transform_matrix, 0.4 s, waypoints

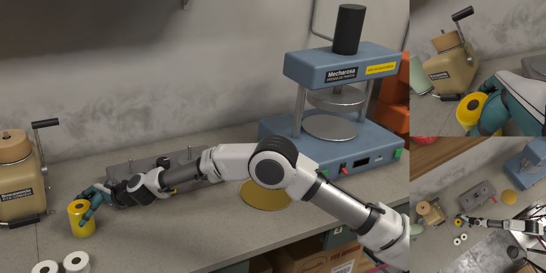R 963 -721 76, 79 -3 -61, -4 -100 0, 95, tips 15 -8 124, 21 102 125, 4 102 126, -12 103 122. Camera 979 225 834, -35 -79 -50, -91 40 1
matrix: 0.613 -0.042 0.789 0.963 -0.026 -0.999 -0.033 -0.721 0.790 -0.001 -0.614 0.076; gripper: 0.095; thumb: 0.015 -0.008 0.124; index: 0.021 0.102 0.125; middle: 0.004 0.102 0.126; ring: -0.012 0.103 0.122

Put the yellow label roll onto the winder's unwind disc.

matrix: 0.612 -0.042 0.789 0.969 -0.025 -0.999 -0.035 -0.721 0.790 0.002 -0.613 0.070; gripper: 0.094; thumb: 0.015 -0.006 0.124; index: 0.021 0.101 0.125; middle: 0.004 0.100 0.126; ring: -0.013 0.100 0.122
